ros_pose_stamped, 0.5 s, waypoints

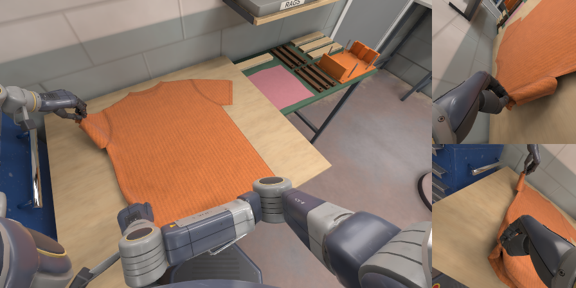R 192 212 202, -10 9 -99, 83 55 -3, 0, tips 15 53 119, 18 58 125, 3 56 125, -12 53 121, -28 54 109. L 564 486 233, 18 6 -98, -68 73 -8, 0, tips 16 -46 121, 17 -59 126, 4 -55 124, -13 -51 122, -28 -53 110. Base. Head 0 57. Camera 103 3 774, 54 0 -84, 0 -100 0
right_pose: {position: {x: 0.1919, y: 0.2125, z: 0.2020}, orientation: {x: -0.471, y: -0.880, z: -0.015, w: 0.062}}
right_gripper: {position: 0.0000}
right_thumb: {thumb_x: 0.0146, thumb_y: 0.0525, thumb_z: 0.1193}
right_index: {index_x: 0.0180, index_y: 0.0582, index_z: 0.1251}
right_middle: {middle_x: 0.0029, middle_y: 0.0562, middle_z: 0.1247}
right_ring: {ring_x: -0.0122, ring_y: 0.0528, ring_z: 0.1214}
right_little: {little_x: -0.0276, little_y: 0.0544, little_z: 0.1094}
left_pose: {position: {x: 0.5643, y: 0.4865, z: 0.2332}, orientation: {x: -0.368, y: 0.925, z: -0.004, w: 0.097}}
left_gripper: {position: 0.0000}
left_thumb: {thumb_x: 0.0159, thumb_y: -0.0463, thumb_z: 0.1212}
left_index: {index_x: 0.0170, index_y: -0.0587, index_z: 0.1258}
left_middle: {middle_x: 0.0035, middle_y: -0.0546, middle_z: 0.1244}
left_ring: {ring_x: -0.0126, ring_y: -0.0506, ring_z: 0.1220}
left_little: {little_x: -0.0279, little_y: -0.0526, little_z: 0.1095}
base: {forward: 0.0000, left: 0.0000, turn_left: 0.000}
head: {pan: -0.001, tilt: 0.999}

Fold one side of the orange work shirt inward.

right_pose: {position: {x: 0.1853, y: 0.2241, z: 0.1815}, orientation: {x: -0.472, y: -0.880, z: -0.007, w: 0.048}}
right_thumb: {thumb_x: 0.0192, thumb_y: 0.0717, thumb_z: 0.1078}
right_index: {index_x: 0.0195, index_y: 0.0394, index_z: 0.1171}
right_middle: {middle_x: 0.0042, middle_y: 0.0477, middle_z: 0.1206}
right_ring: {ring_x: -0.0123, ring_y: 0.0531, ring_z: 0.1214}
right_little: {little_x: -0.0275, little_y: 0.0553, little_z: 0.1094}
left_pose: {position: {x: 0.5537, y: 0.5058, z: 0.1965}, orientation: {x: -0.369, y: 0.925, z: -0.011, w: 0.092}}
left_thumb: {thumb_x: 0.0195, thumb_y: -0.0718, thumb_z: 0.1064}
left_index: {index_x: 0.0195, index_y: -0.0374, index_z: 0.1165}
left_middle: {middle_x: 0.0045, middle_y: -0.0463, middle_z: 0.1202}
left_ring: {ring_x: -0.0126, ring_y: -0.0509, ring_z: 0.1220}
left_little: {little_x: -0.0277, little_y: -0.0544, little_z: 0.1095}
base: {forward: 0.0002, left: 0.0000, turn_left: 0.000}
head: {pan: -0.002, tilt: 0.996}
